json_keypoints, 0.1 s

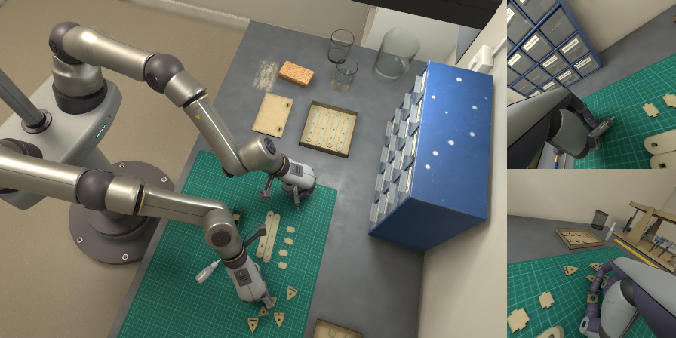R 809 -94 -5, 20 17 -96, 70 -72 2, 0, tips 18 33 112, 25 68 115, 5 31 83, -11 27 73. L 776 184 19, -1 0 -100, -89 -46 0, 12, tips 17 -38 137, 24 -67 138, 6 -65 138, -11 -28 75. Camera 843 -230 1010, -20 39 -90, 88 47 1
{"right": {"points": [784.2, -114.3, 111.1, 801.5, -87.1, -4.9, 815.6, -101.5, -4.4], "thumb": [17.5, 33.1, 112.4], "index": [24.6, 68.4, 114.7], "middle": [5.5, 31.3, 83.0], "ring": [-10.9, 27.0, 72.9]}, "left": {"points": [776.5, 184.0, 139.4, 761.5, 177.0, 19.5, 789.9, 191.6, 19.3], "thumb": [16.7, -37.8, 136.9], "index": [23.9, -67.2, 137.5], "middle": [5.5, -65.2, 137.9], "ring": [-10.9, -27.5, 74.7]}}

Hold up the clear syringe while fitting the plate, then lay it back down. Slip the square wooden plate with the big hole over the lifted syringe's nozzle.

{"right": {"points": [784.4, -114.0, 109.2, 801.7, -86.8, -6.8, 815.6, -101.1, -6.4], "thumb": [17.6, 36.3, 111.1], "index": [24.6, 61.9, 111.2], "middle": [5.5, 31.3, 79.0], "ring": [-10.9, 28.0, 69.9]}, "left": {"points": [776.7, 184.0, 137.7, 767.0, 179.8, 17.7, 784.8, 188.9, 17.6], "thumb": [17.4, -47.5, 134.2], "index": [23.8, -64.0, 136.6], "middle": [5.5, -60.5, 136.2], "ring": [-10.9, -27.9, 71.3]}}
